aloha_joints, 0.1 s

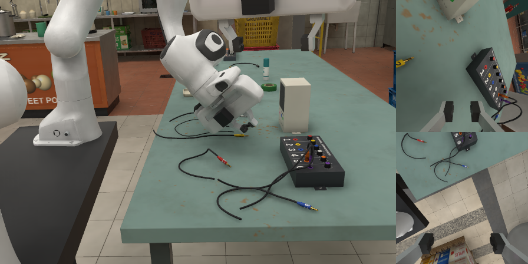R joints -64 -33 50 130 33 71 91, 527 -383 336, 11 9 -99, 87 -49 5, 80. L joints -12 33 44 123 -121 30 3, 575 27 68, 68 -16 -72, 54 -56 63, 24. Camera 405 -872 407, 4 93 -36, 100 -6 -4
[-0.211, 0.574, 0.775, 2.152, -2.107, 0.523, 0.052, 0.30, -1.122, -0.572, 0.877, 2.260, 0.582, 1.244, 1.586, 1.00]

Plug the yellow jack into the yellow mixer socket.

[-0.200, 0.510, 0.699, 2.198, -2.152, 0.446, -0.248, 0.30, -1.122, -0.573, 0.877, 2.261, 0.583, 1.244, 1.586, 1.00]
